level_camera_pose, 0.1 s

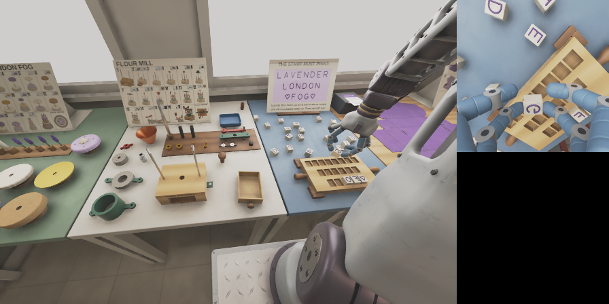R 420 413 401, -4 100 -3, 74 1 -67, 33, tips 18 -25 131, 18 24 131, -18 20 147, -18 -20 147. Base. Camera 489, 0 73 68, 100 0 0
R605603350496600497574501433033t500500500i500500500m500500500r500500500 B500500500

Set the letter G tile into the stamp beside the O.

R603604334491599492539496408033m500493498r500506498
